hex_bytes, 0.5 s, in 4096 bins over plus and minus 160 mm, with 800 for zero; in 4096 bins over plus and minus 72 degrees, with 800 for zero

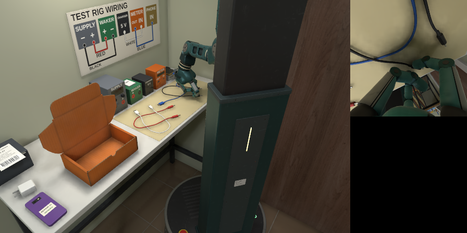R 83 635 1107, 34 94 0, 94 -34 2, 27, tips 0 29 104, 16 9 137, -16 9 137. Base. Camera 641, -1 57 82, 100 1 0

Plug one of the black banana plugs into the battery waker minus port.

7FF7F1831800800800D3780080880D7D57E680E8347E2807800800800
